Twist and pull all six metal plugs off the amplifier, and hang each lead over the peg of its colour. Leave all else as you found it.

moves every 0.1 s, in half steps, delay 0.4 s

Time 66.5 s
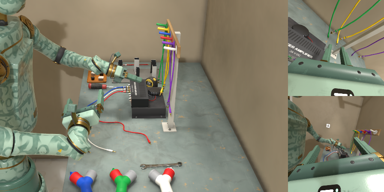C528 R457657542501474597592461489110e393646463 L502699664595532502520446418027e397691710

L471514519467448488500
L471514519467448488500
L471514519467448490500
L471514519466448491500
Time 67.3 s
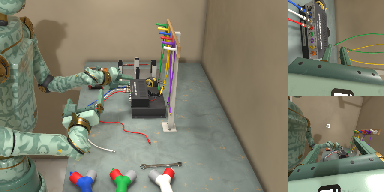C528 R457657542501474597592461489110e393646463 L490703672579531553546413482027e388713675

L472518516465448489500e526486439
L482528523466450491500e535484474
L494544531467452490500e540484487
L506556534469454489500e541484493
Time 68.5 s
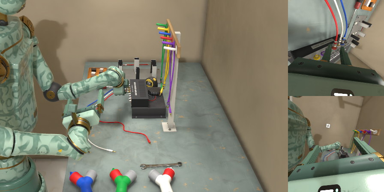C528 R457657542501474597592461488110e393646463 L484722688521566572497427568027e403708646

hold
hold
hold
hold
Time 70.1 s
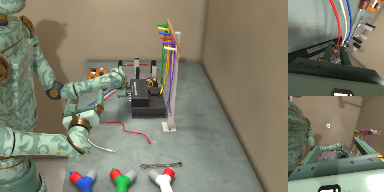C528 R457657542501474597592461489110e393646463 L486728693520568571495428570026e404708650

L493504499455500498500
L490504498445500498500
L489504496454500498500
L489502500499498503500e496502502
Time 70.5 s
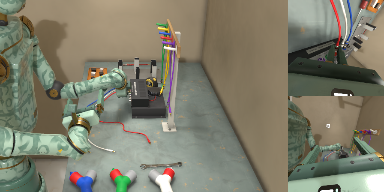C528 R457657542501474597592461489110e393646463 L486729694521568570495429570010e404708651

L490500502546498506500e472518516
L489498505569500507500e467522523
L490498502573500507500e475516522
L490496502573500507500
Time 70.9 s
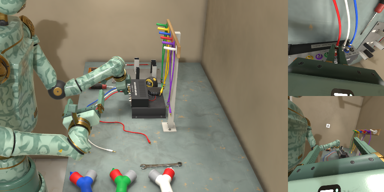C528 R457657542501474597592461488110e393646463 L486729693524587543495457590010e408705647

L492496501561500506500
L491498500512500503500
L488502498459498500500
L488504498431498497500
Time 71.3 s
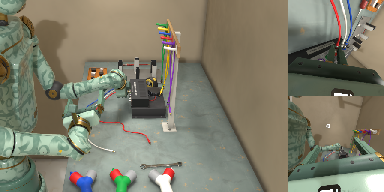C528 R457657542501474597592462488110e393646463 L486729694521562576495423564010e403709652

L488504498426498495500
L492506497427498497500e527484477
L497504497437498497500
L497502499489498500500
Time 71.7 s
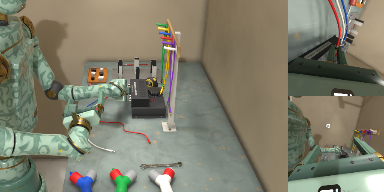C528 R457657542501474597592461489110e393646463 L485728694521554582497417556010e402709652

L497500503543500503500
L495498504570500505500
L495496504574500505500
L494496502574502505500
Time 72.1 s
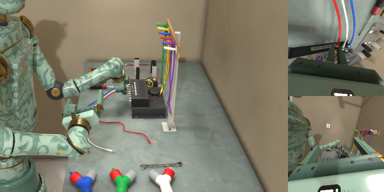C528 R457657542501474597592461489110e393646463 L484729693523587543494457590010e406706647

L489494500570502505500
L480496498545502502500
L475496498
L482498499
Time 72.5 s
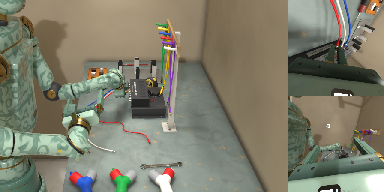C528 R457657542501474597592461489110e393646463 L483729694519563576496424564010e401709650

hold
hold
hold
L499480494506510504500e489504516
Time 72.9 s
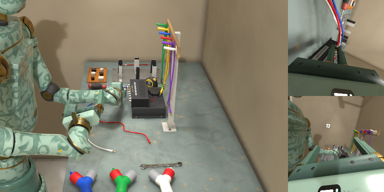C528 R457657542501474597592461489110e393646463 L479728693520535592498407536010e396712653

L499458487513522510500e477510527
L496438480519532514500e465512539
L495424474522540516500
L498418470526544519500
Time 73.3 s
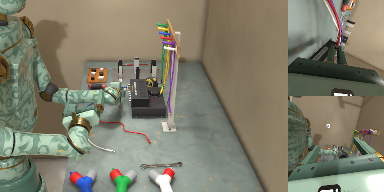C528 R457657542501474597592461489110e393646463 L479728693520535592498407536010e395712654

L499418468527546521500
L504416463526546519500
L508414459528546519500
L518410451528546519500e521484558
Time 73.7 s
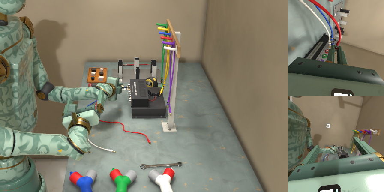C528 R457657542501474597592461489110e393646463 L478716689537527589514404523010e390714660

L524408446526546519500e537480549
L532408438526546519500e550476535
L538406431526546519500e564472522
L542404427526546519500e576466509
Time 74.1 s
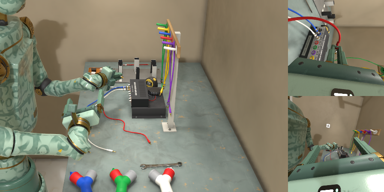C528 R457657542501474597592461489110e393646463 L479699680562518576532405496010e386714673

L545404424524548520500e584460498
L545404422524548520500
L545404422524548520500
L545402422526548519500
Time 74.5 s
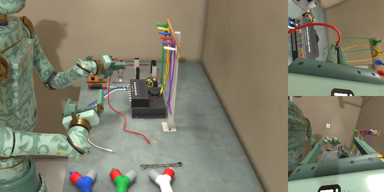C528 R457657542501474597592461489110e393646463 L485680667582516555539414466010e396709680

L545402422526548519500
L544404420524548520500
L542404421524548520500
L539408424523546518500
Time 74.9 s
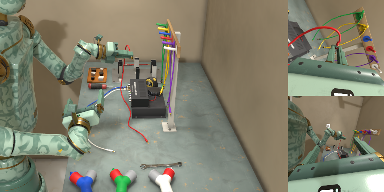C528 R457657542501474597592461489110e393646463 L494660651593522528535429439010e414700677

L533416431521542517500
L525436448515532513500
L515456465510522509500
L508476483
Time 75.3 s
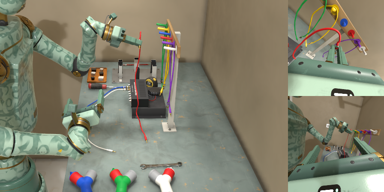C528 R457657542501474597592461488110e393646463 L503640634594533501519448417010e433683668

hold
hold
L498498501500500500500
hold
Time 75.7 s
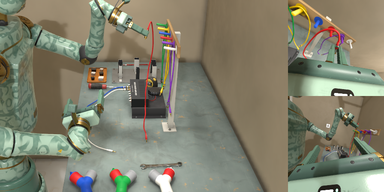C528 R457657542501474597592461488110e393646463 L509627623589544484503460408010e442666662

hold
hold
hold
hold
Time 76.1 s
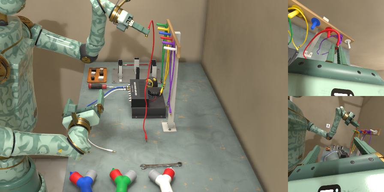C528 R457657542501474597592461489110e393646463 L509626622588544483502460408010e442665661

hold
hold
hold
hold
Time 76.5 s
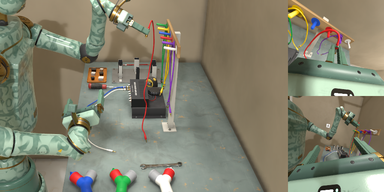C528 R457657542501474597592461489110e393646463 L509626622588544483502460408010e442665661

hold
hold
hold
hold
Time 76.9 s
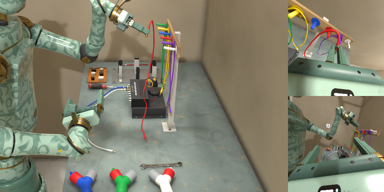C528 R457657542501474597592461489110e393646463 L509626622588544483502460408010e442665661

hold
hold
hold
hold
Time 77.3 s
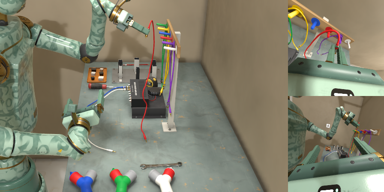C528 R457657542501474597592461489110e393646463 L509626622588544483502460408010e442665661

hold
hold
hold
hold
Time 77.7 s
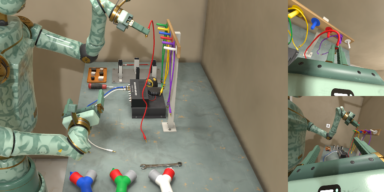C528 R457657542501474597592461489110e393646463 L509626622588544483502460408010e442665661

hold
hold
L518498496
L538498492
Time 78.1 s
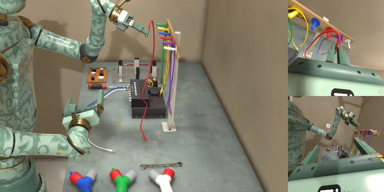C528 R457657542501474597592461489110e393646463 L509626622588544483502460408010e442665661

L554498494
L564500496502502499500
L561502500506504499500
L549506503512504502500
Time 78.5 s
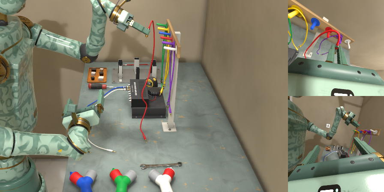C528 R457657542501474597592461489110e393646463 L511626622588544483503460408010e443664661

L527514501522508506500
L508524499530510509500
L499538498527510508500
L497550499520510506500
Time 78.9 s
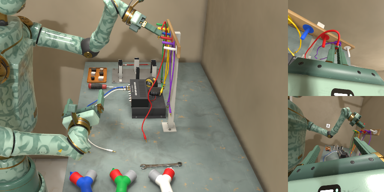C528 R457657542501474597592461488110e393646463 L524626621588545484502462407010e444658662

L497562499512510503500
L497568497504508500500
L496578486492512492500e476570519
L495584474480516489500
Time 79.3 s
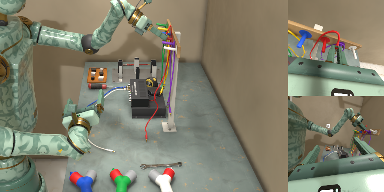C528 R457657542501474597592461488110e393646463 L527632621584552487498480402010e445655663

L494592466473516488500
L493596464472516486500
L496602465477512488500
L497606469483508492500e454566500
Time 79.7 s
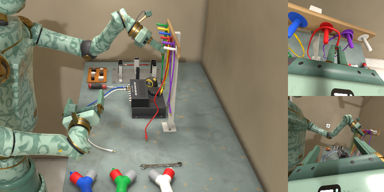C528 R457657542501474597592461489110e393646463 L527647620583552483490483402010e442665667

L497610473489506496500e458558494
L498612481494504496500e460548498
L498608510501504497500e465536515
L496598537506504499500
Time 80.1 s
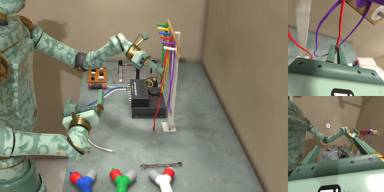C528 R457657542501474597592461489110e393646463 L526667612585540465478467408010e433682671

L497574549509502500500
L498550546509502500500
L499526529
hold
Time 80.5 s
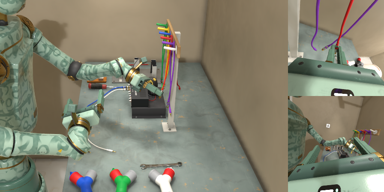C528 R457657542501474597592461489110e393646463 L526690609585536461474464411010e424692672

hold
hold
hold
hold
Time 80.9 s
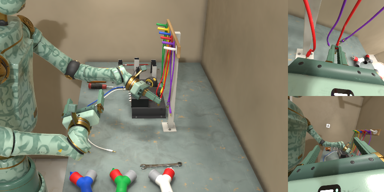C528 R457657542501474597592461489110e393646463 L525702618584538461473468409010e420694679

hold
hold
hold
hold
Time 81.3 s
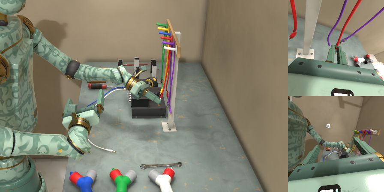C528 R457657542501474597592461489110e393646463 L525702618584538461473468409010e420694679

hold
hold
hold
hold
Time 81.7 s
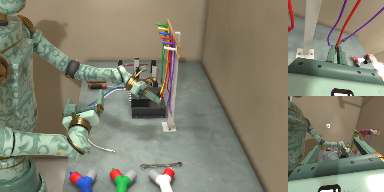C528 R457657542501474597592461489110e393646463 L525702618584538461473468409010e421694679

hold
hold
hold
hold
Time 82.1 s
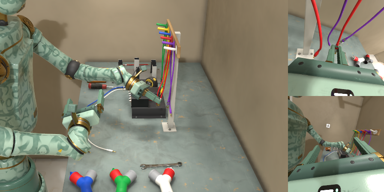C528 R457657542501474597592461489110e393646463 L525702618584538461473468409010e421694679

hold
hold
hold
hold
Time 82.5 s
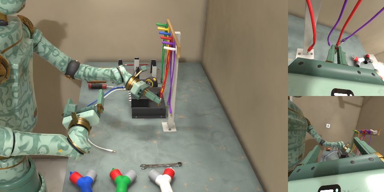C528 R457657542501474597592461489110e393646463 L525702618584538461473468409010e421694679

hold
hold
hold
hold
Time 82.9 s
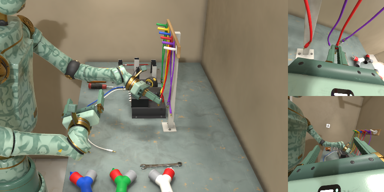C528 R457657542501474597592461489110e393646463 L525702618584538461473468409010e421694679

hold
hold
hold
hold
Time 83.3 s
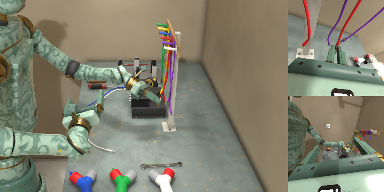C528 R457657542501474597592461489110e393646463 L525702618584538461473468409010e421694679

hold
hold
hold
L498500501500500500517
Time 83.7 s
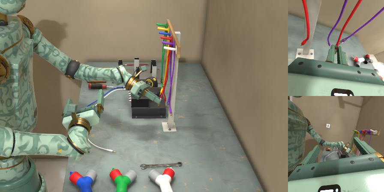C528 R457657542501474597592461489110e393646463 L525702618584538461473468409010e421694679

hold
hold
hold
L498498501
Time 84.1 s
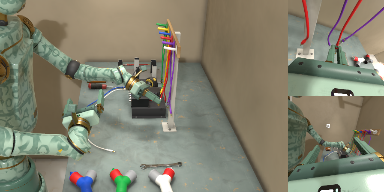C528 R457657542501474597592461489110e393646463 L525702618584538461473468409010e421694679

L482494499495492498500
L460492498486480497500
L435486496476468495500
L418484501471458493500e399580418
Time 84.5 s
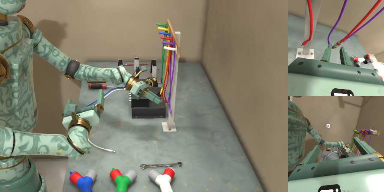C528 R457657542501474597592461489110e393646463 L525702618584539461473468409027e420694679

L420486517468452492500
L435494535466450493500
L453502553466450493500
L463506566466450493500
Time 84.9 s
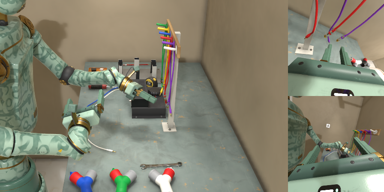C528 R457657542501474597592461489110e393646463 L517701618589534469483460410027e412702674

L468510573466450493500e444510446
L470510572468450492500e464504472
L473508573468450492500e481502491
L470508572466452491500e489502496
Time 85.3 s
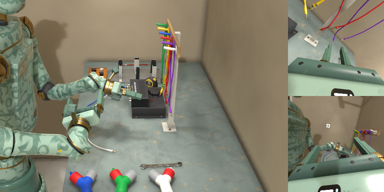C528 R457657542501474597592461489110e393646463 L503699624597525494510440421027e391714656

L470508572466452491500e496502500
L470508572466450493500e504500500
L470508572466450493500e512498502
L470510572468452492500e514498503
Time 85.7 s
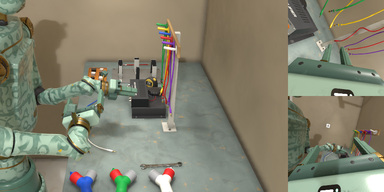C528 R457657542501474597592461489110e393646463 L497701639595522523531422445027e382715650

L470510572468452492500e518496501
L470510572466450493500e520494491
L469510570466450493500e524492490
L471510569466452493500e526492491
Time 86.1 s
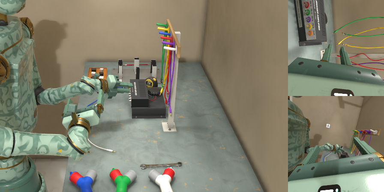C528 R457657542501474597592461489110e393646463 L491703654584526548540411480027e382715650

L471512569466452493500e530492494
L475516568466452493500e534490498
L485528561466452493500e540486491
L498544555466454493500e546484491
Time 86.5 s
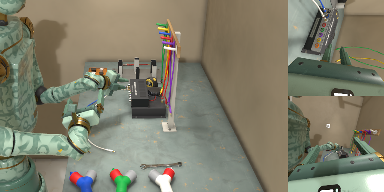C528 R457657542501474597592461489110e393646463 L485705669565536567535408515027e386714650

L507554547469456494500e549482492
L513556540472460495500e549478492
L512548528477470497500
L508534518484480498500
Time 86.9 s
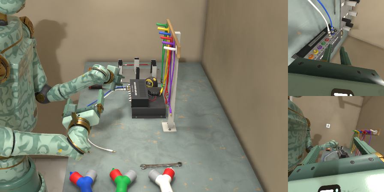C528 R457657542501474597592461488110e393645463 L480709684542551575519414547027e392712649

L506516508493490499500
L503504503497496499500
L500498500
hold
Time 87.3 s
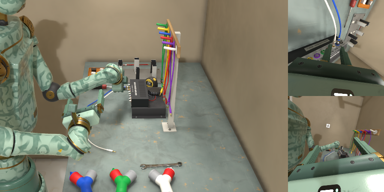C528 R457657542501474597592461488110e393645463 L483721693523565573499426567027e402708647

hold
hold
hold
hold
